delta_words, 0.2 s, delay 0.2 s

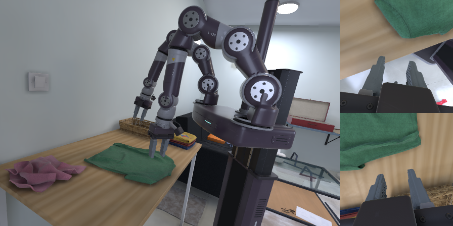R -159 250 984, -20 98 5, -93 -21 31, 40. L -9 297 620, -7 100 2, 85 5 53, 40. Base. Camera 463, 3 19 98, 99 -14 0

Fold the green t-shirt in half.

R near 1 tipaway 0 L near 1 tipaway 0 B500472548
